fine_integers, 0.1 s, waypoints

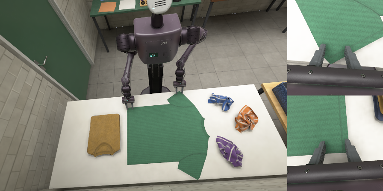R 315 -289 817, 55 -1 -83, -1 -100 0, 42. L 205 203 820, 55 0 -84, 0 -100 0, 42. Base. Camera 805 -90 2014, -45 -4 -89, 7 99 -9
31522,-28863,81740,30045,-88,9049,4198,20496,20315,81979,-30096,8,-8988,4198,0,0,0

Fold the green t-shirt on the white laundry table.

31455,-28886,81501,30123,-134,8884,4195,20565,20284,81922,-30145,-2,-8914,4199,22,36,0
